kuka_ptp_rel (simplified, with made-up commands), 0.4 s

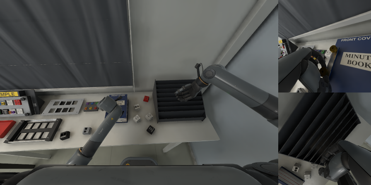R joints 20 76 -23 115 97 -80 122, 501 -251 252, -3 87 -50, 2 -49 -87, 13, tips 17 32 123, 25 62 125, 6 61 125, -14 62 121. L joints -3 17 -28 110 -22 -93 79, 476 237 102, 0 -1 -100, -62 -79 1, 11, tips 18 -25 108, 25 -62 108, 6 -43 74, -13 -40 66. Torso joints 722. Base. Head 0 50. Camera 127 -2 721, 64 0 -77, 0 -100 0

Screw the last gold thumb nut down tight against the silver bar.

R: PTP_REL {A1 0.28, A2 -0.33, A3 -0.30, A4 -0.42, A5 -0.17, A6 -0.12, A7 -0.13}
R: GRIP(13.5)
L: PTP_REL {A1 -3.83, A2 21.53, A3 2.14, A4 8.20, A5 30.60, A6 29.25, A7 -37.75}
L: GRIP(0.0)
L: SET_thumb({thumb_x -0.2, thumb_y -3.8, thumb_z -1.0})
L: SET_index({index_x -0.5, index_y 3.2, index_z -1.3})
L: SET_middle({middle_x 0.0, middle_y -0.1, middle_z -3.8})
L: SET_ring({ring_x -0.1, ring_y -0.1, ring_z -3.8})
SET_base({forward 0.0, left 0.0, turn_left -0.05})
